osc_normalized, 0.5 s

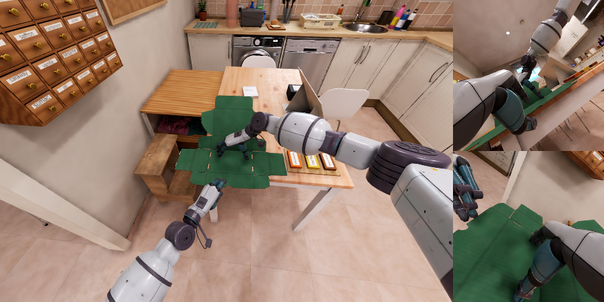R 772 11 760, 1 3 -100, 8 100 3, 119, tips 21 -14 152, 30 130 154, 6 129 154. L 577 53 757, 73 -36 -59, -53 25 -81, 23, tips 21 -28 153, 22 -88 155, 9 -54 93. Base. Head 4 48. Camera 199 5 1425, 67 5 -74, 7 -100 0

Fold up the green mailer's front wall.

[0.000, 0.000, 0.000, 0.000, 0.000, 0.000, -1.00, 0.000, 0.000, 0.000, 0.000, 0.000, 0.000, 0.004, 0.007, 0.000, 0.008, 0.006, -0.003, 0.000, 0.000, 0.000, 0.61, 0.000, 0.000, 0.000, 0.000, 0.000, 0.000, 0.000, 0.000, 0.000, 0.000, 0.000, 0.000, 0.000, 0.000]
